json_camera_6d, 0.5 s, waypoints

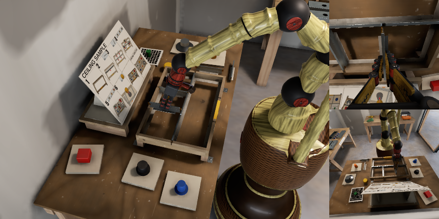R 2 -19 1389, -23 58 78, -28 73 -62, 4. Base. Camera 1978, -2 -66 -75
{"arm": {"position": [0.002, -0.019, 1.389], "rotation": [0.932, 0.362, 0.011, -0.276, 0.732, -0.623], "gripper": 0.004}, "base": [0.000, 0.000, 0.000]}

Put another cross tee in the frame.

{"arm": {"position": [0.004, -0.011, 1.396], "rotation": [0.933, 0.359, 0.012, -0.273, 0.728, -0.628], "gripper": 0.000}, "base": [0.000, 0.000, 0.000]}
